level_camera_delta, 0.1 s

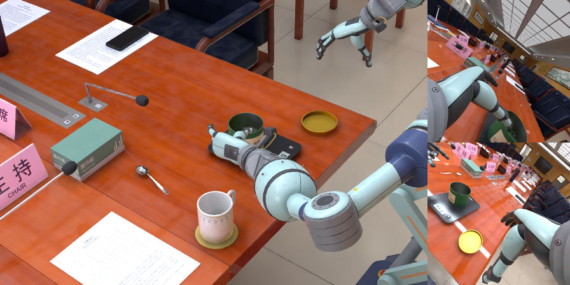R 309 1075 1660, 1 100 0, -92 1 40, 96, tips 15 -21 117, 21 115 119, 4 116 120, -13 115 117. L -10 1115 1424, 9 30 95, 99 7 -12, 60, tips 15 5 124, 15 -96 126, 6 -44 74, -10 -40 67. Camera 2041, -3 63 78, 100 5 0

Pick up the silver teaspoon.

R500500500t500499500i500500500r500499501 L471492482496508495488t500493500i500510494m500500500r500500500
